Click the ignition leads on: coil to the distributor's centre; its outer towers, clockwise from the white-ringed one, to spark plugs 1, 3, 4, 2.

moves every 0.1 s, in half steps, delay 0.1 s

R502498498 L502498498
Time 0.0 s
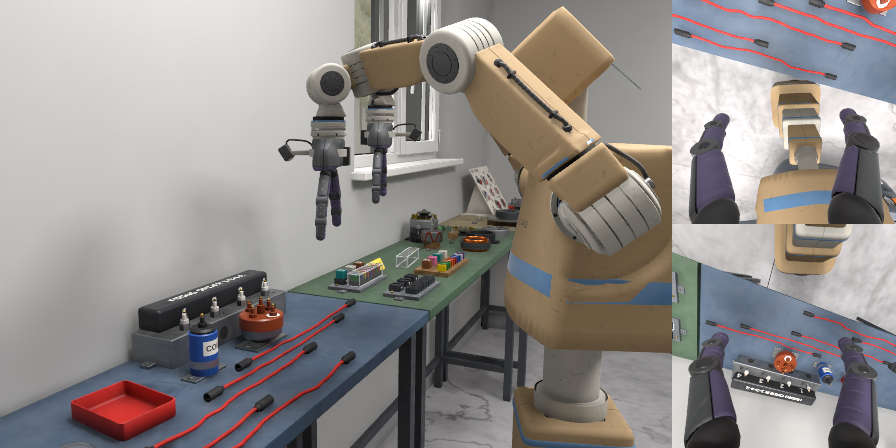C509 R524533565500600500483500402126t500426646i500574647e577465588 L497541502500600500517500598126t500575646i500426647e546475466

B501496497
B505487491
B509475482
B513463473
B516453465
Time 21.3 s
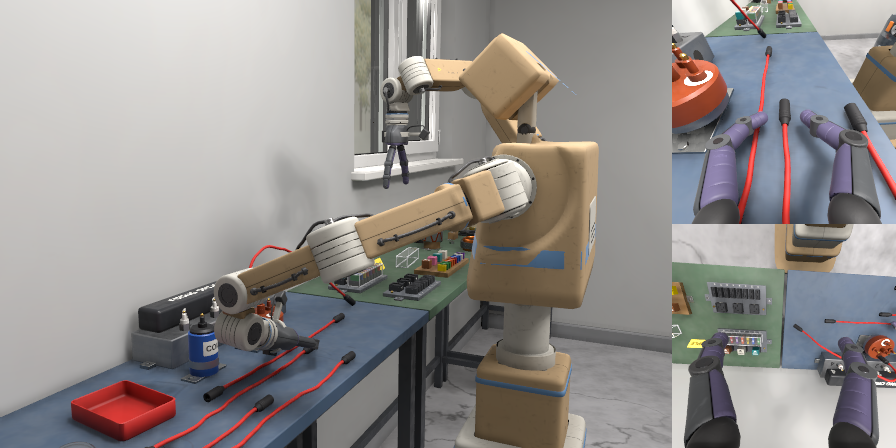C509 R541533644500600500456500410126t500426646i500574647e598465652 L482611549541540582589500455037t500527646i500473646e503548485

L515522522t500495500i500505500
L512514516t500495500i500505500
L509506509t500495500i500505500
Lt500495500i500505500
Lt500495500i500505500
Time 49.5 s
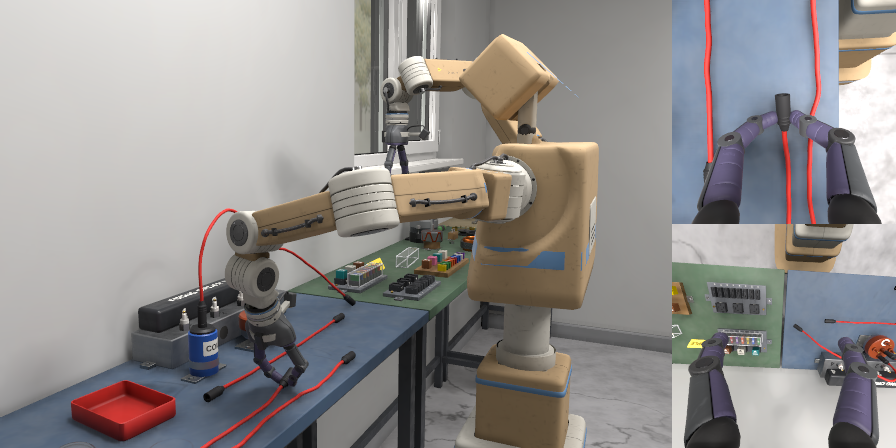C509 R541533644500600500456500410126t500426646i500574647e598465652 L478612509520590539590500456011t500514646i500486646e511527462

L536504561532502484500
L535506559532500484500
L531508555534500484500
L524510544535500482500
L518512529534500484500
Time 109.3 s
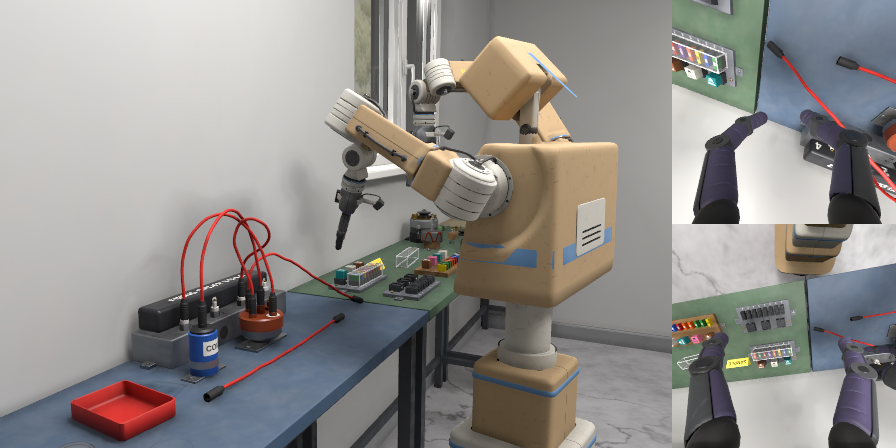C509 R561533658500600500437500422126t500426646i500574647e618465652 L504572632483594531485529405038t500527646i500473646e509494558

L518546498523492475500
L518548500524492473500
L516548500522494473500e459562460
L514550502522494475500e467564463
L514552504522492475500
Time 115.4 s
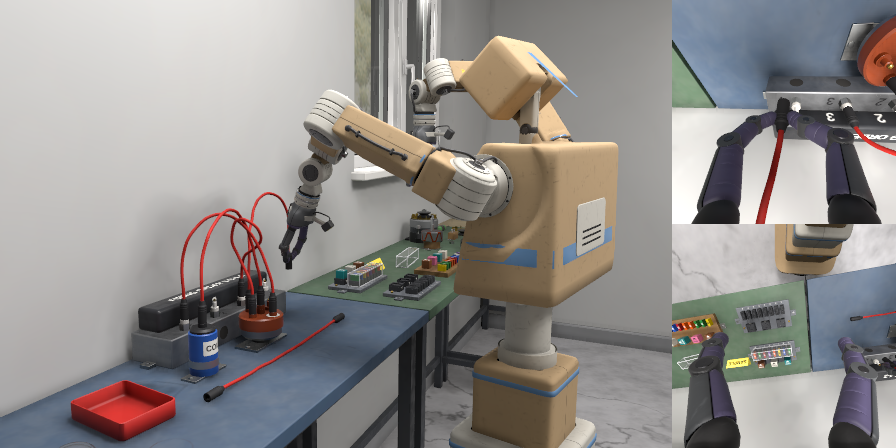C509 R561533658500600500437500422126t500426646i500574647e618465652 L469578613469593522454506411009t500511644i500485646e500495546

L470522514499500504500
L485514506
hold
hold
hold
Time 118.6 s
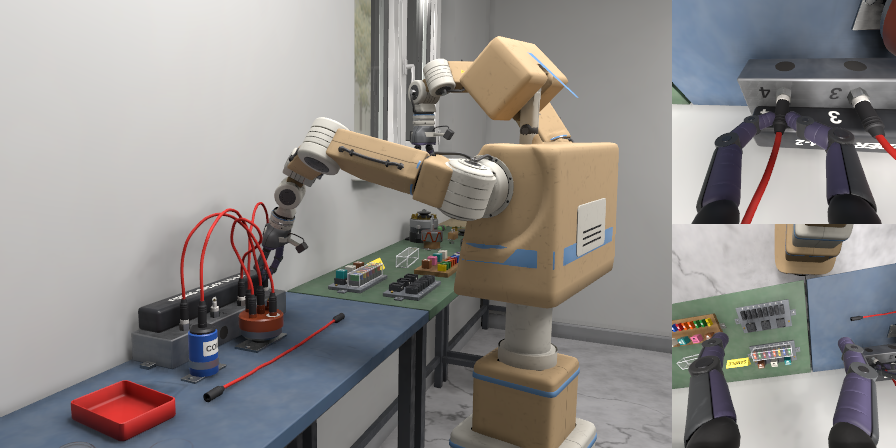C509 R560533658500600500437500422126t500426646i500574647e618465652 L455590615469592525454509412008t500509642i500484645e496508549

Lt500471481i500548466
L502500502t500489495i500520492
L502498500t500501500i500499500
L504496499t500502500i500497500
L513482496t500504500i500496500
L524466489t500513502i500491501
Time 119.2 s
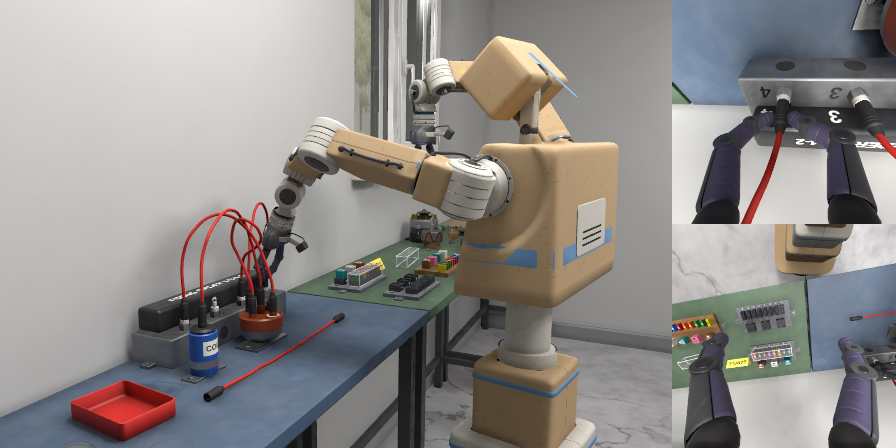C509 R560533658500600500437500422126t500426646i500574647e618465652 L455590615469592525454509412014t500512643i500482646e496508549

L541460479t500515503
L554466473t500511502i500494501
L556480471503494492500
L550496474506486485500e492492471
L545508478511482479500e488504472
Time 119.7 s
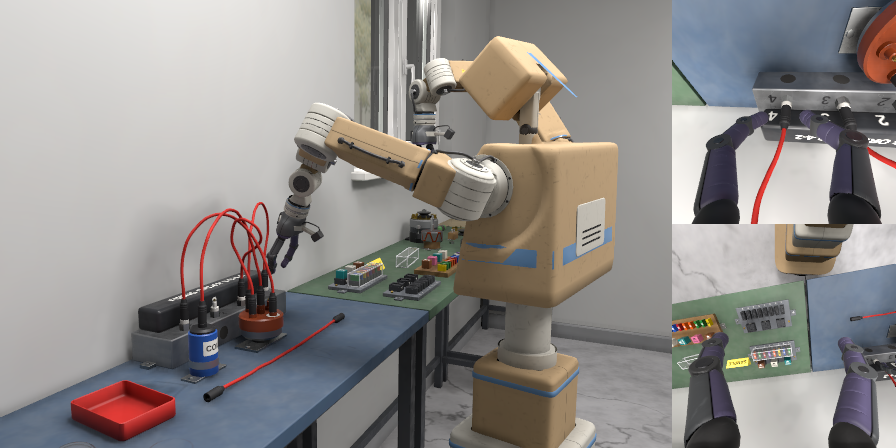C509 R561533658500600500437500422126t500426646i500574647e618465652 L466583610470592526456511411037t500527646i500473647e495501541

L543514483511478475500
L540520485512478471500
L538522487514476472500
L534520486512476473500
L534522488512478473500
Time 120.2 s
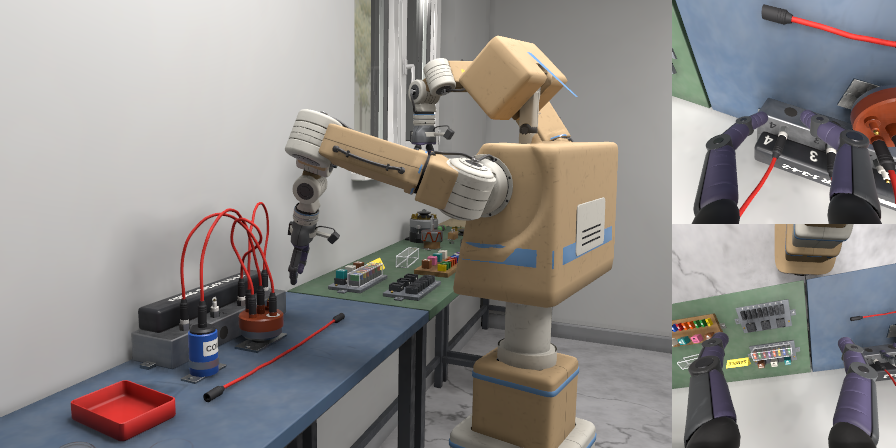C509 R560533658500600500437500422126t500426646i500574647e618465652 L477587605486594532480529406037t500527646i500473647e491505531

L532522490512478473500
L530520490510476473500
L528520490510476471500
L526520489510478471500
L525518491512478473500
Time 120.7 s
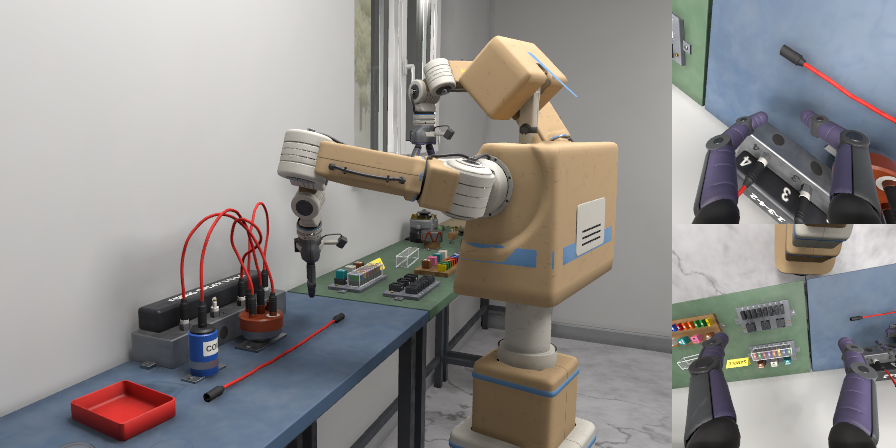C509 R560533658500600500437500422126t500426646i500574647e618465652 L486594602502592539510539409037t500527646i500473647e487513522

L523518491510478473500
L519516492510478471500
L519516492510478471500
L519516492510480471500e498528471
L517516494510480471500
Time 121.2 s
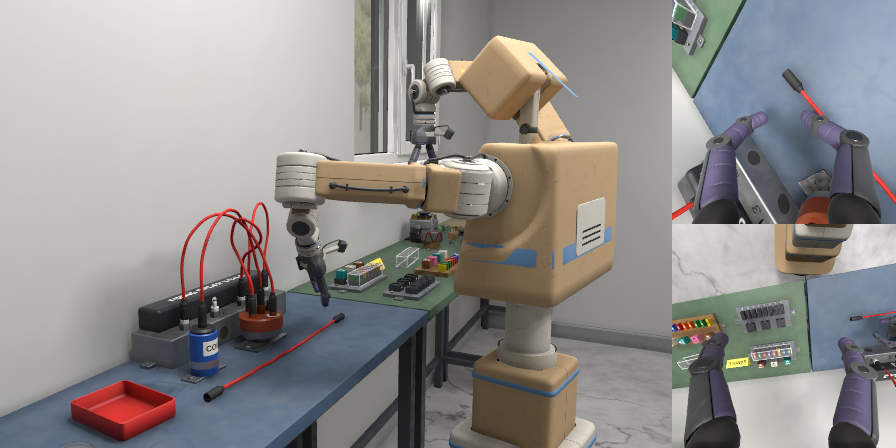C509 R560533657500600500437500422126t500426646i500574647e618465652 L491599601516585550539541418037t500527645i500473647e486523513

L515514496512478469500
L513512496512478469500
L513512496510480471500
L511512495510480471500
L510510497512480471500
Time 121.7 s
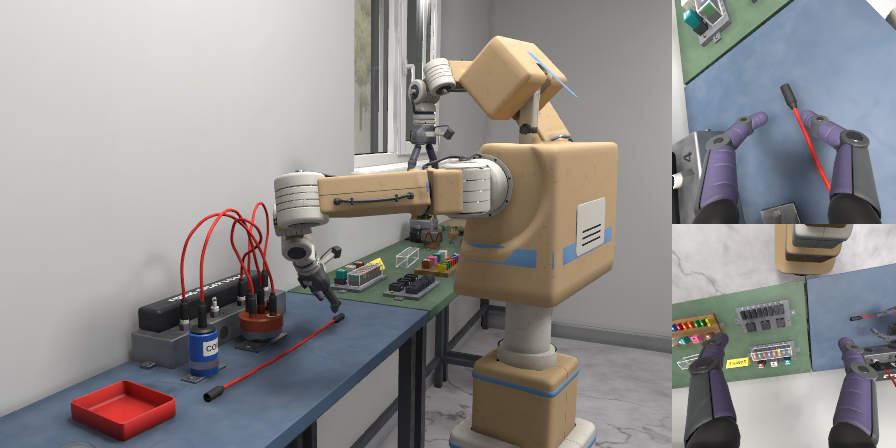C509 R560533657500600500437500422126t500426646i500574647e618465652 L495604600528574562565533432037t500527645i500473647e487531505

L508510497512482471500
L506510499512480471500
L508510501512480471500
L508510503512480469500
L507512505514482470500
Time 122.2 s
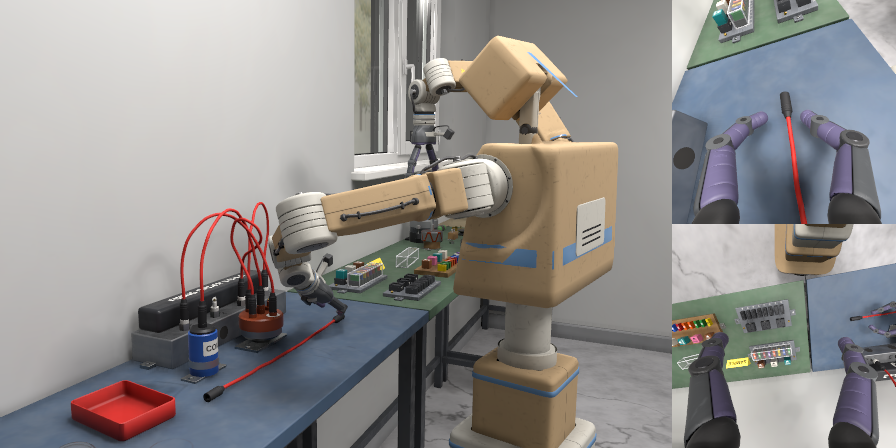C509 R560533657500600500437500422126t500426646i500574647e618465652 L497607600533558575584518449037t500527645i500473647e489540498

L507514507514482472500
L507516509514482474500
L505508507508488483500
hold
hold
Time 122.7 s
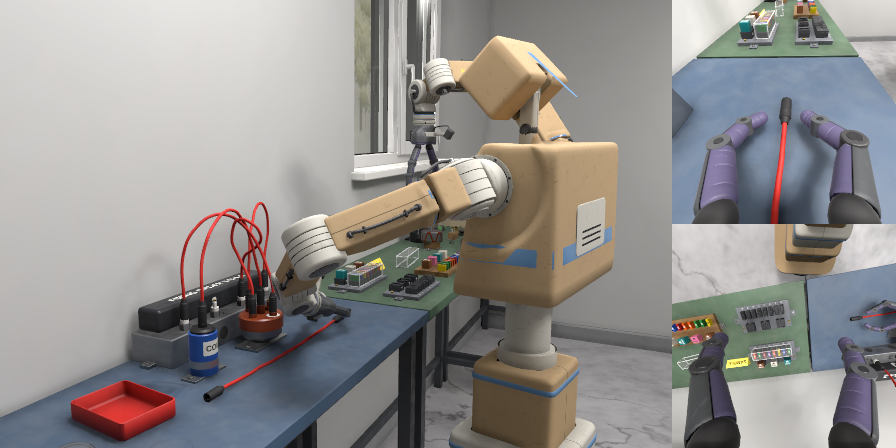C509 R560533657500600500437500422126t500426646i500574647e618465652 L498610601533541585593500464037t500527645i500473647e492549496

hold
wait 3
L510512513502500500500t500496501i500505500
L517524524e498520532
L515524524502500500500t500496500i500505500
L508516517t500494500i500505500
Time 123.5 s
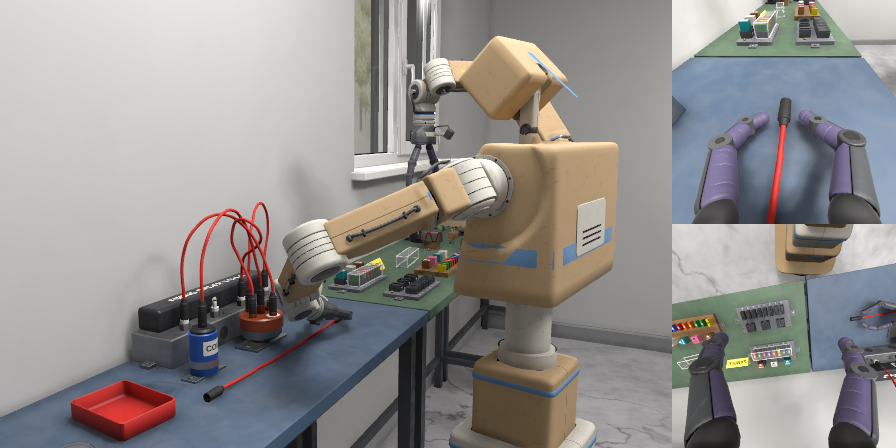C509 R560533657500600500437500422126t500426646i500574647e618465652 L499613604533540586593500464032t500525646i500476647e492552499

Li500505500
L504498503t500495500i500505500
Lt500495500i500505500
Lt500495500i500505500
Lt500495500i500505500
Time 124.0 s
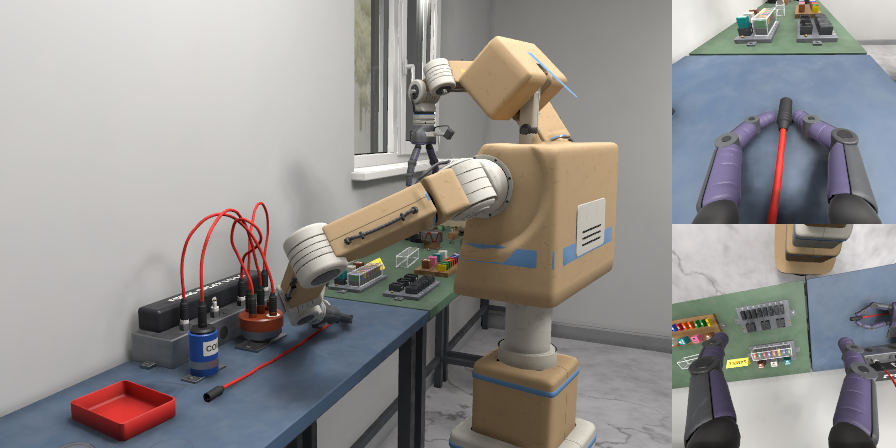C509 R560533657500600500437500422126t500426646i500574647e618465652 L500616606533539586593500464017t500517646i500483647e492554501

Lt500499499i500502499
Lt500492496i500513494
Lt500484492i500524488
Lt500478489i500530483
Lt500479490i500529485
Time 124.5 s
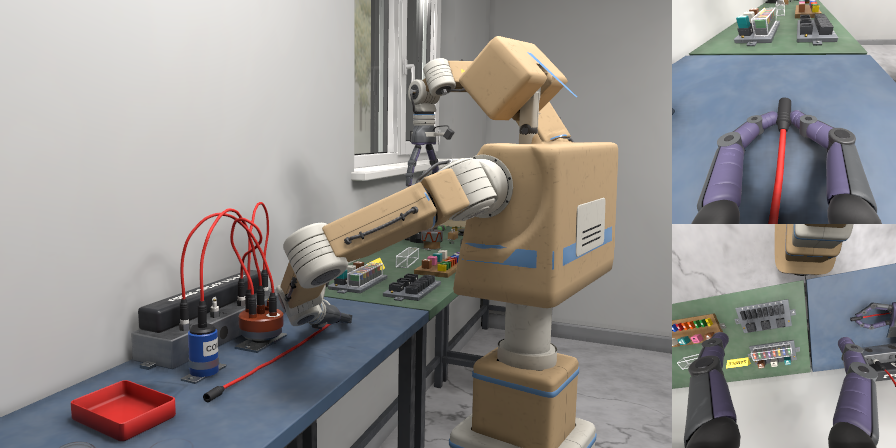C509 R560533657500600500437500422126t500426646i500574647e618465652 L500616607533539586593500464011t500514645i500486646e492554501

hold
hold
L504478503t500470481i500543470
L505456509498502500500t500459469i500553450
L508442519492510503500t500459468i500554448
L508434529483518508500
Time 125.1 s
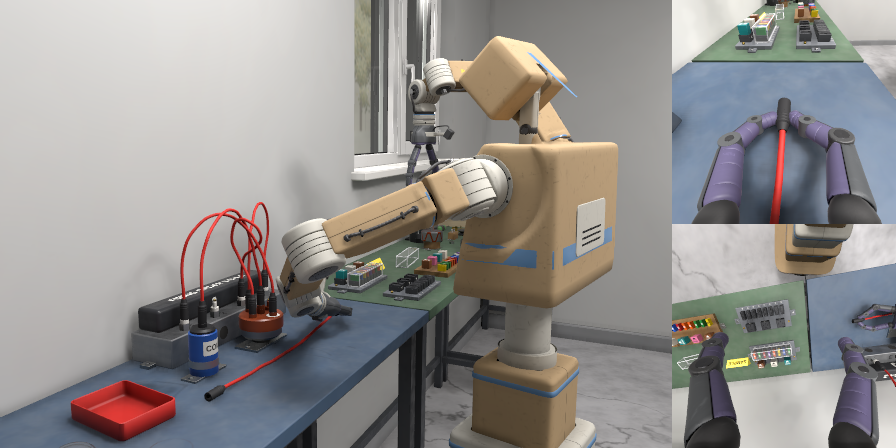C509 R560533657500600500437500422126t500426646i500574647e618465652 L501610608534540585593500463009t500512644i500487645e491552501

L506434531476522511500t500460469
L504440529474524511500t500461470i500555448
L503446525472524510500e484428579
L501448522470522510500
L498454516470520512500
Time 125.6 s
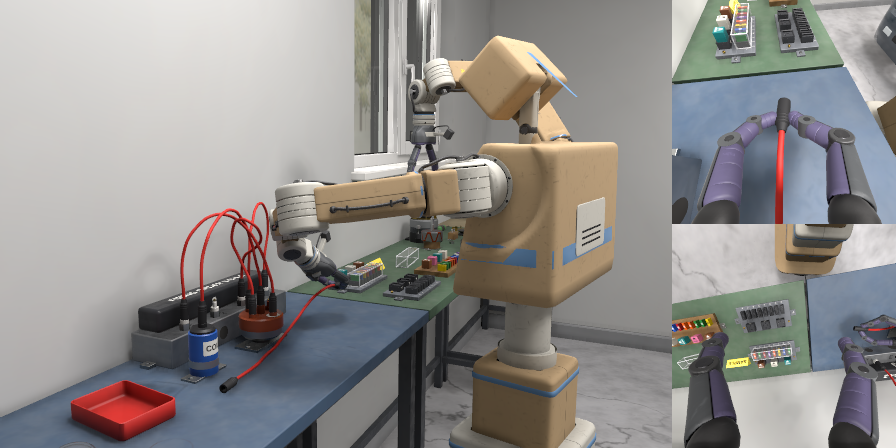C509 R560533658500600500437500422126t500426646i500574647e618465652 L501595615545561565583498444009t500512644i500486645e486535515

L496458512468518512500
L493460507468516512500
L492464501468516514500
L489466494468514516500
L485468488467512518500
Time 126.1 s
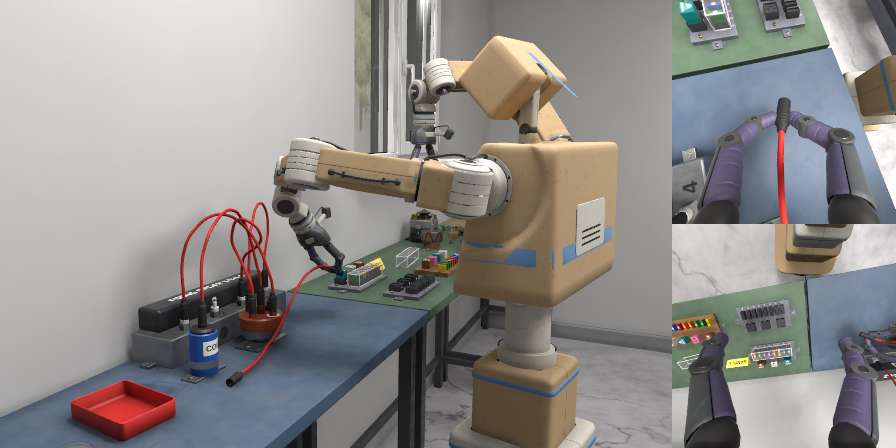C509 R560533658500600500437500422126t500426646i500574647e618465652 L499585616545581536574489434009t500512644i500486645e489516536

L481472479467510518500
L477476473467506520500
L474480466469504524500
L473482460471504524500
L468486449472504527500
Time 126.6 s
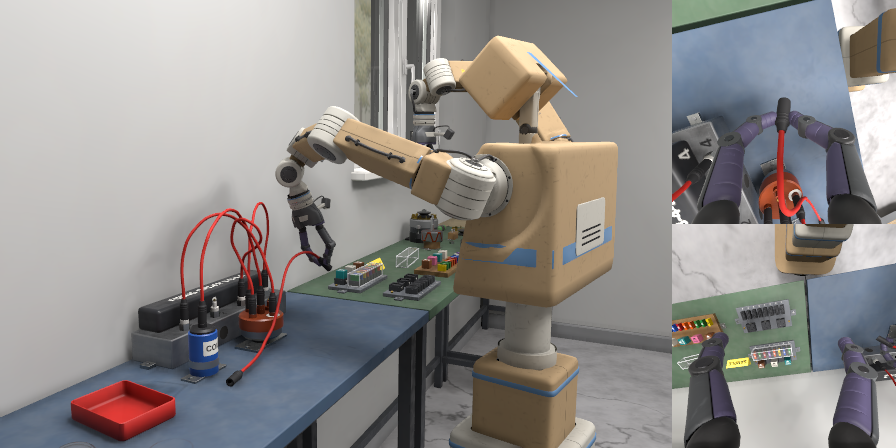C509 R561533658500600500437500422126t500426646i500574647e618465652 L491579609530595508573482434009t500512644i500486645e501502554

L467490445476504529500
L463494441478502531500
L464496437477502533500
R502498498 L464498435481502534500
L464500437483504534500
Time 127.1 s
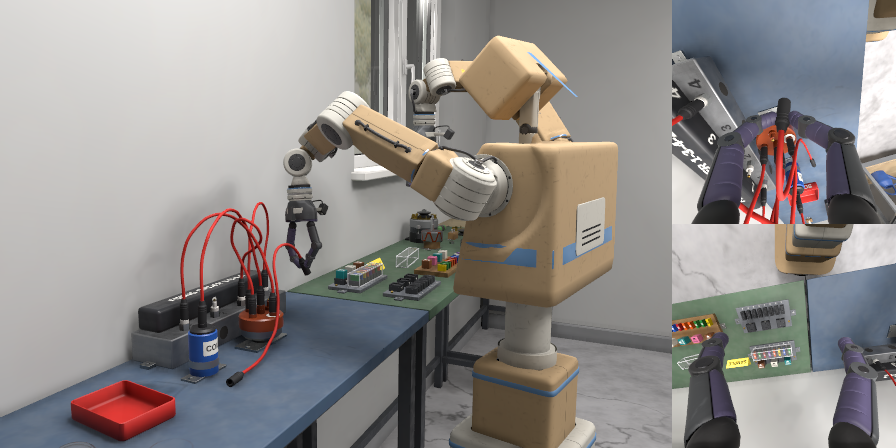C509 R561533658500600500437500422126t500426646i500574647e618465652 L480577593502599486576489435009t500512644i500486645e506495556

L462502438485504534500i500555447
L463504447489504535500
L462506465492506529500
L462510481495506522500
L463520493496502514500
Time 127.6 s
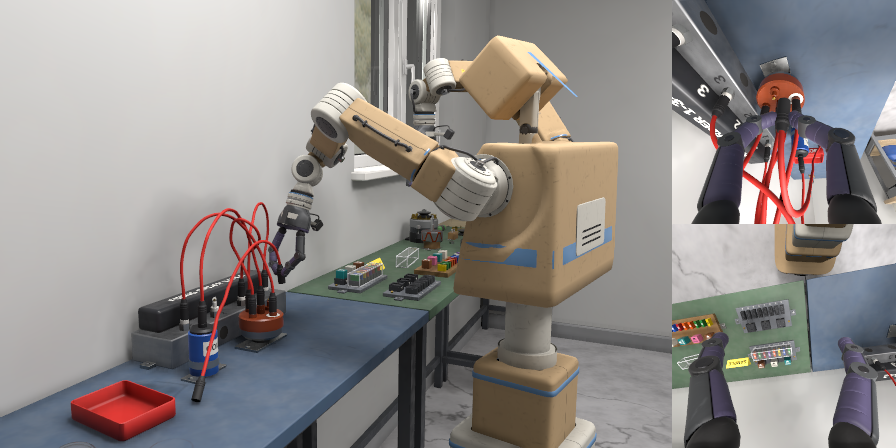C509 R561533658500600500437500422126t500426646i500574647e618465652 L468579580473593477574505432009t500512644i500486645e504491549

L468524498
L480516499
Le503504508
hold
hold
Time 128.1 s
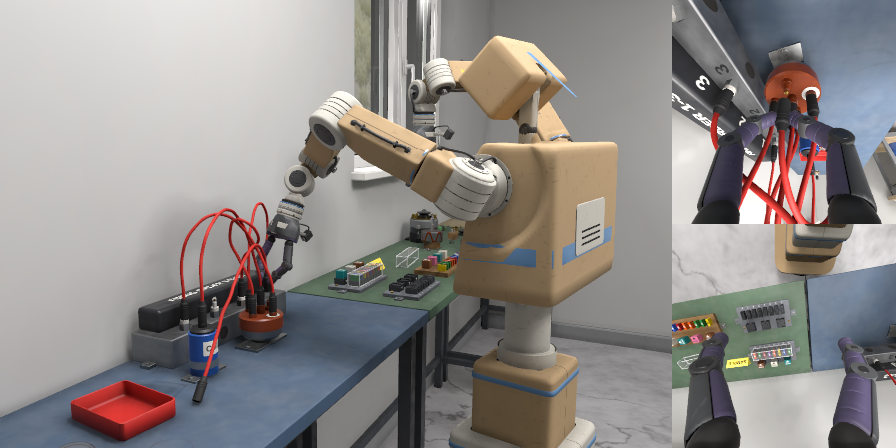C509 R560533658500600500437500422126t500426646i500574647e618465652 L461583579469592476573507432009t500512644i500486645e503495551

hold
hold
hold
hold
L506508499497500504500
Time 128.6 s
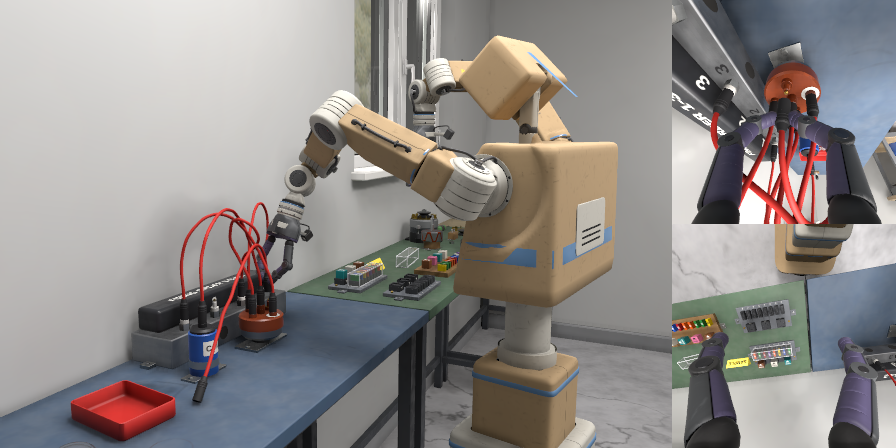C509 R560533658500600500437500422126t500426646i500574647e618465652 L462583579469592476573507432009t500512644i500486645e503495551

L508518501497500508500
L508520501
L504514499499500504500
L502512498500500502500
L502514498
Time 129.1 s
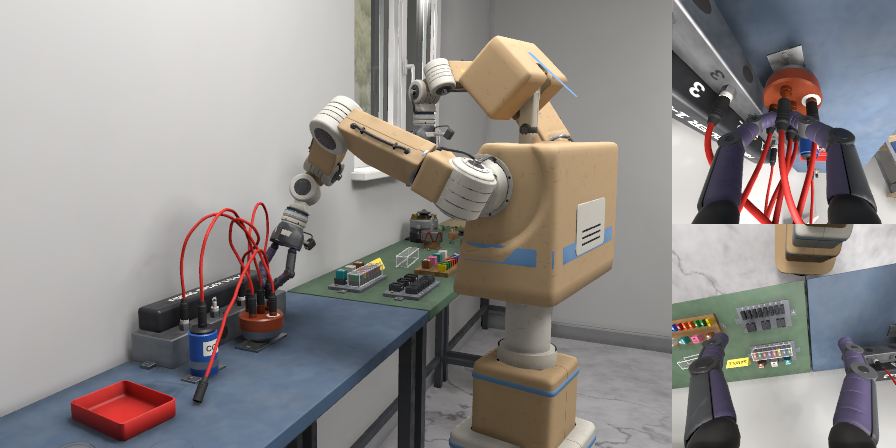C509 R561533658500600500437500422126t500426646i500574647e618465652 L462588580465590475573509432009t500512644i500486645e503497553

L502516498e492522501
L502516498e492524503
L502520498t500461471i500555446e493524505
L502522498
L502530498
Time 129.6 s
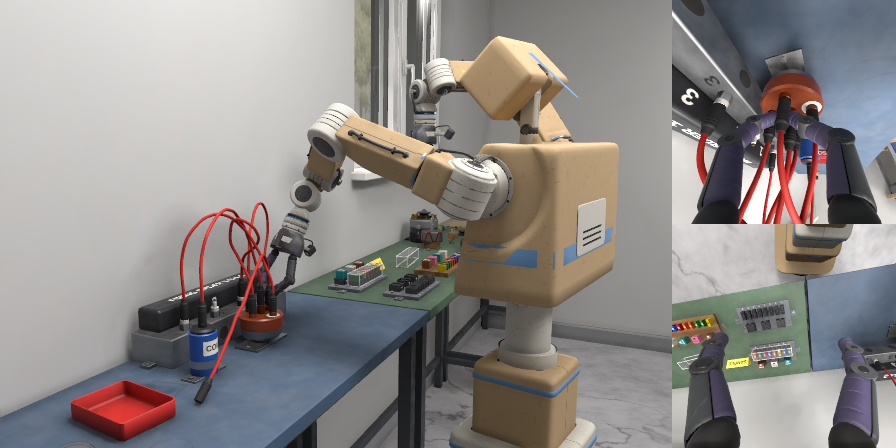C509 R561533658500600500437500422126t500426646i500574647e618465652 L462591579465590475573509432009t500511644i500486645e501501553

L502532498t500461470i500555448
L504528501
L502526502
L502512502
L502500502
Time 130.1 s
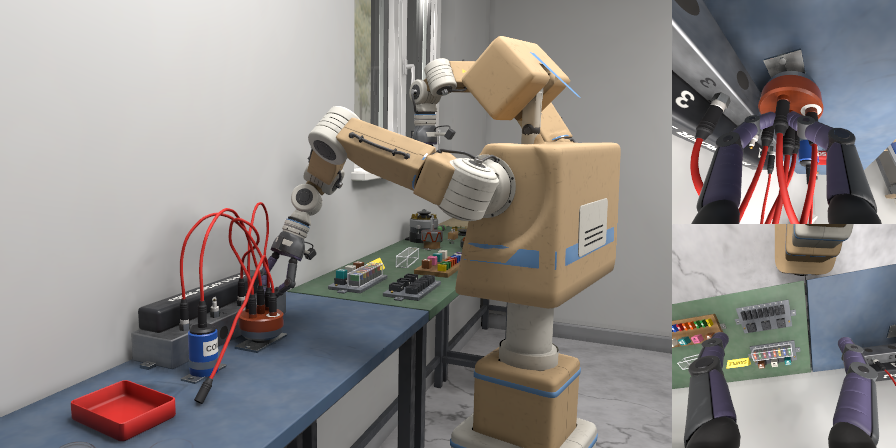C509 R561533658500600500437500422126t500426646i500574647e618466652 L462593579464590474573510432008t500510642i500485645e501503554

L502500502
hold
hold
hold
L502496498500500500500
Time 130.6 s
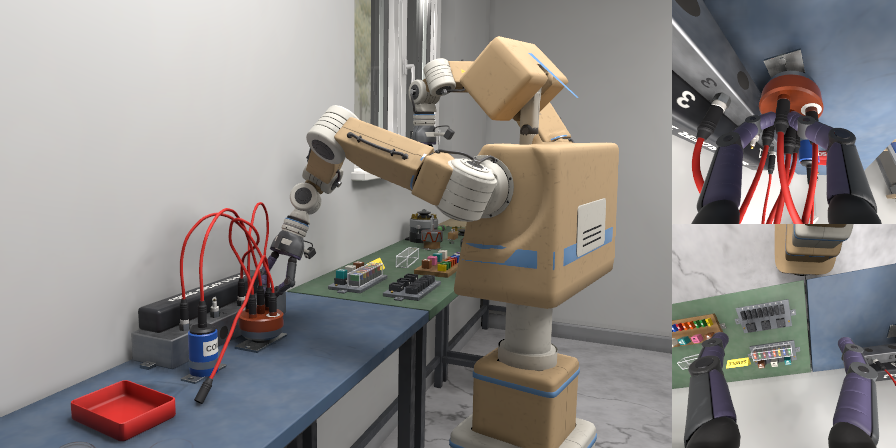C509 R561533658500600500437500422126t500426646i500574647e618465652 L462592579465590475573509432009t500511643i500485645e501502553

hold
hold
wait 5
Lt500463473i500554452
Lt500480490i500533483
L502500500t500501500i500501500
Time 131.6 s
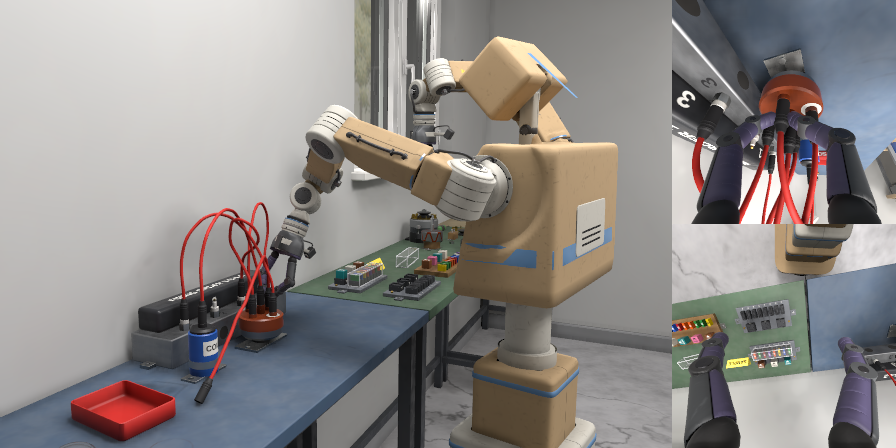C509 R561533658500600500437500422126t500426646i500574647e618465652 L462592579465590475573509432009t500511643i500485645e501502553

L502500502t500502500i500498500
Lt500503500i500496500
Lt500510501i500490500
Lt500513501i500490500
Lt500511502
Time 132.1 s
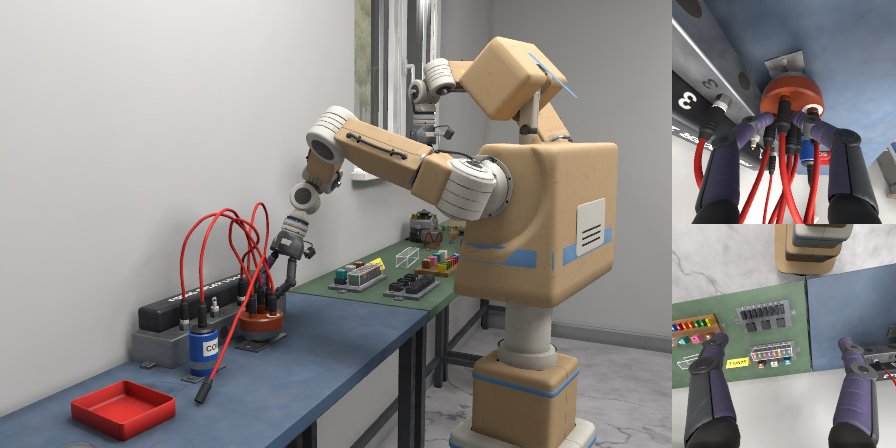C509 R560533658500600500437500422126t500426646i500574647e618465652 L462593580465590474573509432024t500520644i500478646e501502553

Lt500505501
Li500499501
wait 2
L502496498
L510486501
L520470505
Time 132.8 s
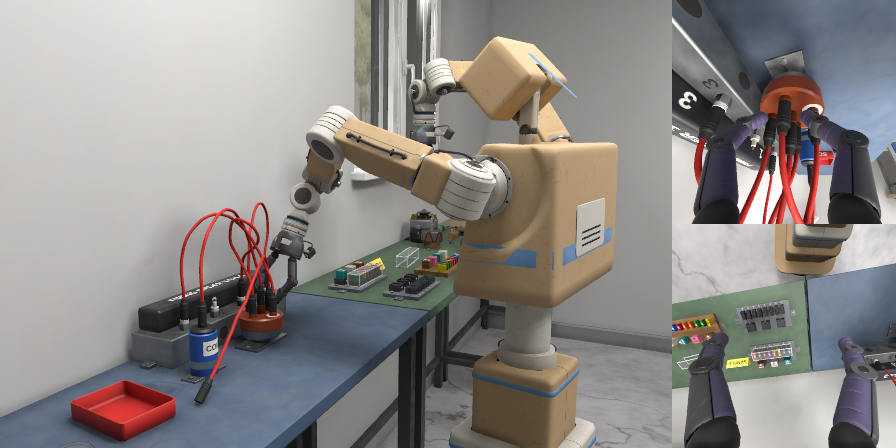C509 R560533658500600500437500422126t500426646i500574647e618465652 L462592580465590474573509432037t500527646i500473647e501502553

L535464511
L550464517
L553478511500506498500
L547494496503516496500
L535512466505526493500
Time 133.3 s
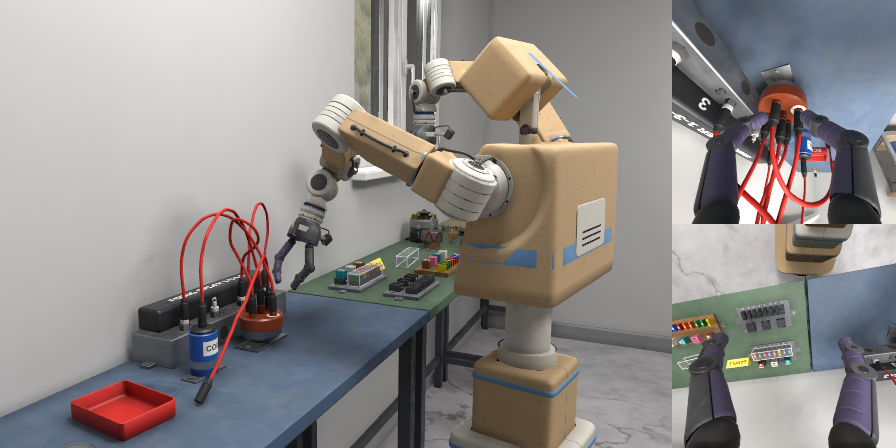C509 R561533658500600500437500422126t500426646i500574647e618465652 L473585583465591476570509429037t500527646i500473647e504497554

L523526434504532488500
L513534415502534486500e461500410
L508538406500536486500
L504534408496536485500
L500532409494534485500e472528404
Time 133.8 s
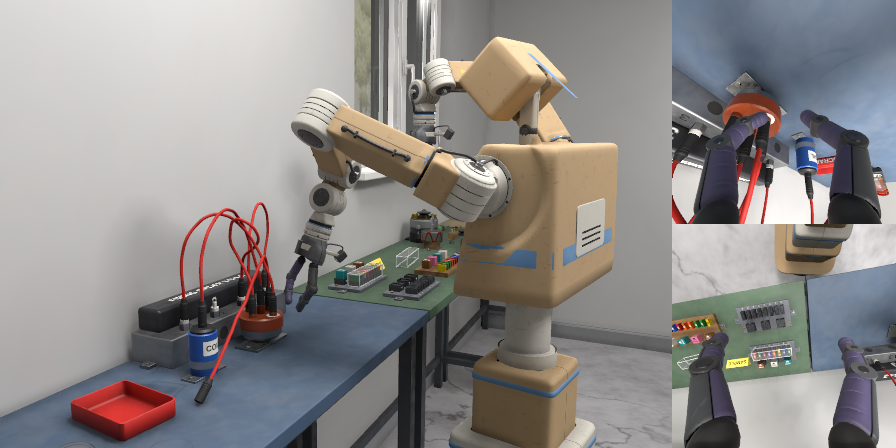C509 R560533658500600500437500422126t500426646i500574647e618465652 L478594563469595489545504411037t500527646i500473647e495495532

L495528413492534487500e476538404
L493526416490534487500
L492522422488532486500
L490518424485532488500e498534435
L487514432485532490500e501532448
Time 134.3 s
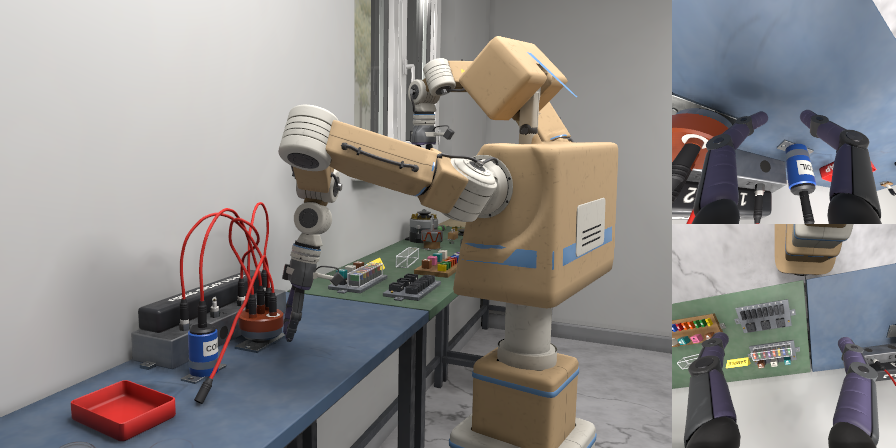C509 R560533657500600500437500422126t500426646i500574647e618465652 L475602540479597489514492401037t500527646i500473647e490503506

L485514433483534492500
L484510439483534492500
L481506443483534492500
L481504449483532494500
L480502453480532495500
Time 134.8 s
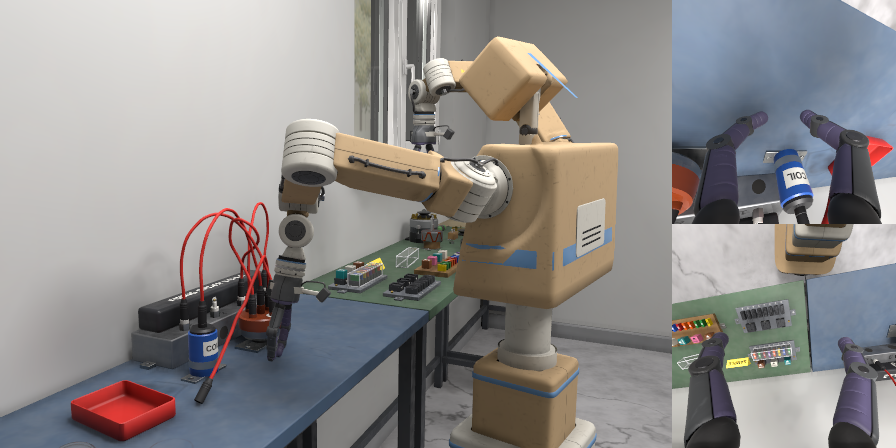C509 R560533657500600500437500422126t500426646i500574647e618465652 L470606523483597480482477404037t500527646i500473647e491509494

L480500455480534495500
L481498461482534498500
L479496463482534498500
L478494465482534498500e498512498
L478494469482534500500e499512496
